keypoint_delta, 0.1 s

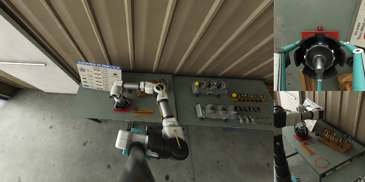R -174 1043 342, 1 100 -1, 55 0 84, 152, tips 0 -79 200, 70 43 200, -73 44 200. Base. Camera 1117, 0 91 42, 100 0 0

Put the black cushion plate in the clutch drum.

R500515500507500512491499488t499519503i467485503m534484504 B500500500
